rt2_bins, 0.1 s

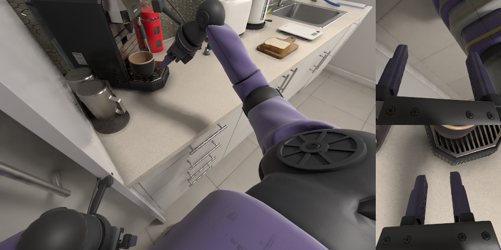R 470 -279 147, 65 28 -71, 50 -86 11, 26. L 199 68 -17, 0 0 -100, -67 -74 0, 68. Camera 99 -50 380, 47 -40 -79, -65 -76 0

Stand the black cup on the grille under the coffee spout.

1 128 128 128 128 128 128 157 128 128 128 128 128 128 0
